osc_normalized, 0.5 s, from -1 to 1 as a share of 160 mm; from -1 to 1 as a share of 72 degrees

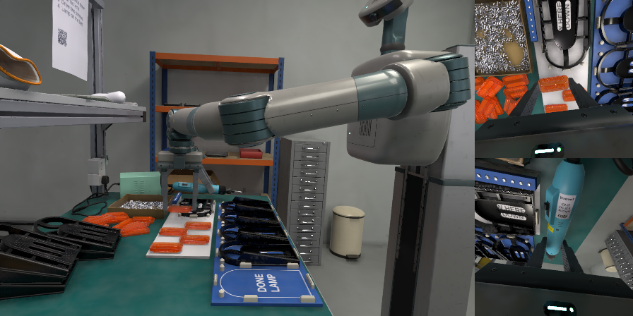R 587 -269 47, -53 -1 -85, 2 -100 0, 36. L 669 -2 57, 0 0 -100, -100 -7 0, 76. Base. Camera 531 885 328, -4 -99 -13, -100 3 4

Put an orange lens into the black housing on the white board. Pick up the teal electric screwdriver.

[0.175, -0.042, 0.370, 0.066, -0.366, 0.061, 0.60, -0.088, -0.384, 0.040, 0.002, 0.000, 0.455, -0.12, 0.000, 0.000, 0.000]
